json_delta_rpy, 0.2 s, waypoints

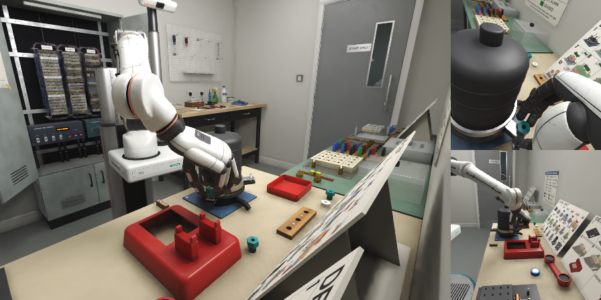R 660 -34 89, -23 16 -96, 58 82 0, 28, tips 21 42 176, 34 92 178, 8 92 178, -14 58 89, -31 57 80. Base. Camera 1123 -361 361, -74 61 -29, 63 77 1

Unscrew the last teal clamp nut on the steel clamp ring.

{"arm": {"position": {"x": -1.9, "y": -0.8, "z": 1.2}, "rotation": {"roll": -0.5, "pitch": -0.5, "yaw": -22.5}, "thumb": {"thumb_x": 0.2, "thumb_y": -0.5, "thumb_z": 0.0}, "index": {"index_x": -0.8, "index_y": 0.1, "index_z": -0.8}, "middle": {"middle_x": 1.0, "middle_y": 0.0, "middle_z": 0.0}, "ring": {"ring_x": 0.0, "ring_y": -1.4, "ring_z": 4.0}, "little": {"little_x": 0.0, "little_y": -0.3, "little_z": 2.4}}}
